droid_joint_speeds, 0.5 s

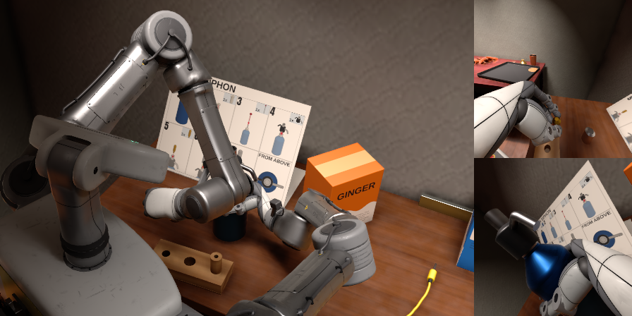R joints 81 9 -105 51 -139 -39 -48, 573 269 127, -59 79 -18, 80 60 1, 72, tips 11 4 133, 25 95 135, 8 89 137, -10 96 132. L joints 108 40 -123 125 -84 92 61, 407 273 202, 45 41 -79, 68 -74 1, 11, tips 16 -34 134, 26 -61 135, 6 -60 135, -11 -47 60. Torso joints 810. Base. Camera -215 -567 1212, 54 54 -64, 72 -69 3

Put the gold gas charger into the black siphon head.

[-0.01, -0.01, 0.00, -0.02, -0.01, -0.01, 0.01, 0.45, 0.000, 0.000, 0.000, 0.000, 0.000, 0.000, 0.000, 0.000, 0.000, 0.000, 0.000, 0.000, 0.49, 0.33, 0.12, 0.03, 0.15, 0.24, -0.60, 1.00, 0.000, 0.000, 0.000, 0.000, 0.000, 0.000, 0.000, 0.000, 0.000, 0.000, 0.000, 0.000, 0.002, 0.000, 0.000, 0.000]
